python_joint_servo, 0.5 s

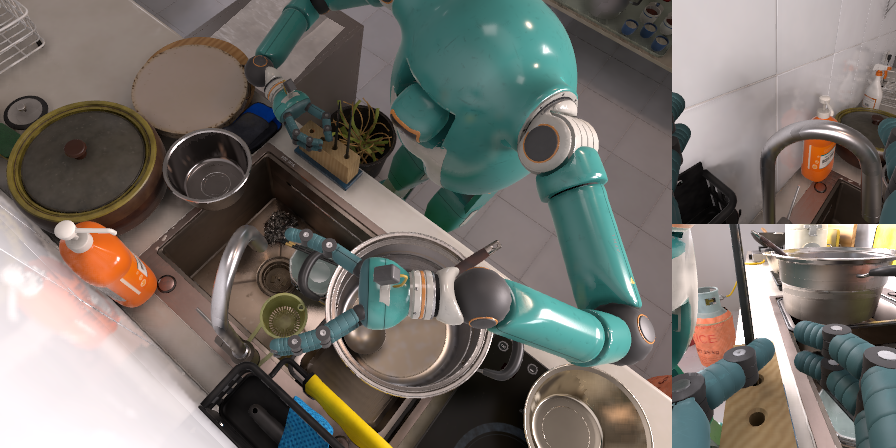R joints 18 54 -18 116 135 -63 5, 310 -105 332, -15 99 -7, 99 15 3, 13, tips 0 -15 146, 12 15 147, -12 15 147. L joints 47 79 -1 112 -96 35 -84, 577 260 651, 82 -57 -7, -57 -82 -3, 126, tips 0 75 145, 12 -74 147, -12 -74 147. Torso joints 458. Base. Camera 640 433 1228, -25 -34 -91, -85 52 4
right.servo_j([0.309, 0.949, -0.314, 2.022, 2.352, -1.096, 0.086])
right.gripper.move(0.013)
right.move_thumb(0.000, -0.015, 0.146)
right.move_index(0.012, 0.015, 0.147)
right.move_middle(-0.012, 0.015, 0.147)
left.servo_j([0.814, 1.370, -0.013, 1.960, -1.673, 0.607, -1.462])
left.gripper.move(0.126)
left.move_thumb(0.000, 0.075, 0.145)
left.move_index(0.012, -0.074, 0.147)
left.move_middle(-0.012, -0.074, 0.147)
torso.move(0.458)
base.move(0.000, 0.000, 0.000)

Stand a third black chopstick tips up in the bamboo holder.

right.servo_j([0.728, 0.909, -0.566, 1.876, 2.120, -1.189, 0.266])
right.move_middle(-0.012, 0.014, 0.147)
left.servo_j([0.813, 1.370, -0.012, 1.960, -1.671, 0.607, -1.463])
